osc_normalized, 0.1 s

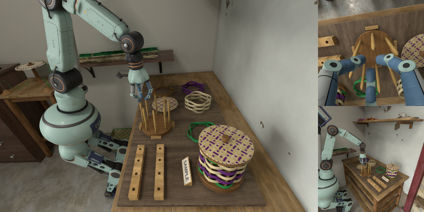R 373 -109 211, 1 0 -100, 61 79 1, 21, tips 0 -19 147, 16 9 147, -16 9 147. Base. Camera 509 -745 591, -8 82 -56, 100 3 -9

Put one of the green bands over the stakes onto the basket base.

[0.131, -0.054, 0.006, 0.000, 0.002, 0.037, 0.69, 0.000, 0.000, 0.000, 0.000, 0.000, 0.000, 0.000, 0.000, 0.000, 0.000, 0.000, 0.000]
